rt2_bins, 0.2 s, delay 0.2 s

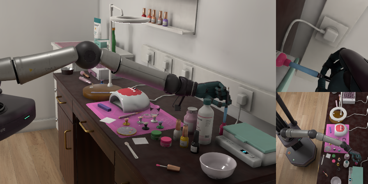R 810 430 125, 85 -48 -22, 50 86 8, 1, tips 17 35 106, 19 55 108, 7 45 63, -10 42 56, -22 42 51. Camera 868 -809 546, -31 90 -31, 94 33 4

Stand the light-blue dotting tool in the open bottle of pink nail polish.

0 128 128 128 128 128 128 242 128 124 129 128 131 128 128 128 128 128 128 128 128 128 128
